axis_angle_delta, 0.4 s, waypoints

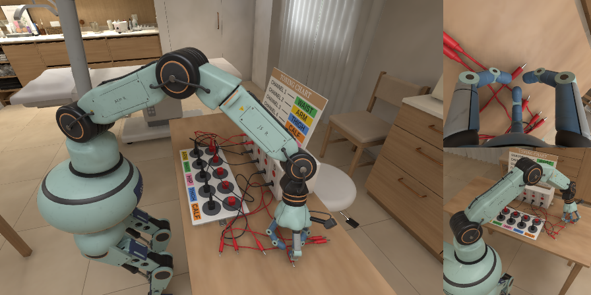R 481 -412 22, -11 -34 -93, -96 -22 19, 22, tips 0 -19 132, 16 10 133, -16 9 133. Base. Camera 232 -704 612, 18 80 -57, 97 -24 -2

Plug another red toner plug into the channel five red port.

position: 0.3 -0.5 -2.1; rotation: -0.63 -0.69 0.35 0.3; gripper: 2.2; thumb: 0.0 -0.1 0.0; index: 0.0 0.0 0.0; middle: 0.0 0.0 0.0
base: 0.0 0.0 0.0
